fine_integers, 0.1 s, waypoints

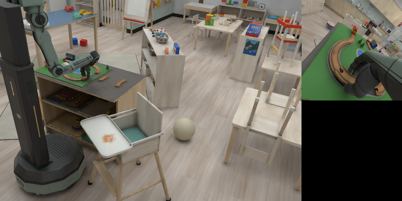R 493 40 43, 0 0 -100, 13 99 0, 36, tips 19 27 148, 30 82 150, 8 82 150, -13 52 67. Base. Camera -897 -1673 1095, 70 49 -51, 60 -79 7
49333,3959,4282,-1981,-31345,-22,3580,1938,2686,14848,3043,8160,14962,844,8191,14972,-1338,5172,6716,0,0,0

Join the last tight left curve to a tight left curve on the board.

49386,4081,4016,-2030,-31357,14,2110,2040,4122,14557,2969,7462,14788,803,7485,14764,-1335,5175,6708,0,0,-3
